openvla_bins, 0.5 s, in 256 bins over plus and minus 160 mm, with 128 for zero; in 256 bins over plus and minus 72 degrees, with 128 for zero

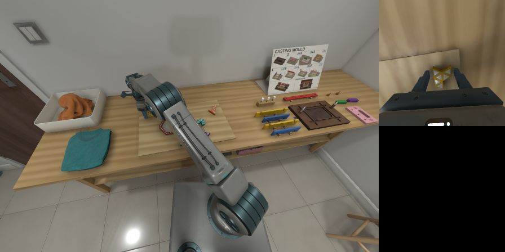R -270 -84 845, 0 61 79, -14 -78 61, 61. Camera 651, 0 -61 -79

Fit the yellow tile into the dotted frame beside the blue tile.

128 130 131 128 127 129 134
